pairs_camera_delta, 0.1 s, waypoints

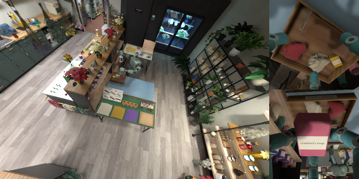R -357 -702 2259, -26 84 47, 76 48 -43, 53, tips 0 -37 146, 29 15 146, -29 16 146. L -325 -317 2162, -18 55 82, -60 60 -53, 99, tips 0 58 147, 50 -29 147, -50 -29 146. Base. Camera 1896, 18 -54 -82

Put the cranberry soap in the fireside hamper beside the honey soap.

R: position x=+1 y=+0 z=+0 rotation rx=+0.2 ry=-0.4 rz=-0.5 grip=-14 thumb thumb_x=+1 thumb_y=+16 thumb_z=-5 index index_x=-13 index_y=-14 index_z=-6 middle middle_x=+8 middle_y=-6 middle_z=-2 | L: position x=+1 y=+0 z=+0 rotation rx=+0.0 ry=+0.1 rz=+0.2 grip=+1 thumb thumb_x=+0 thumb_y=+0 thumb_z=+0 index index_x=+0 index_y=+0 index_z=+0 middle middle_x=+0 middle_y=+0 middle_z=+0 | base forward=-6 left=+5 turn_left=+12.9
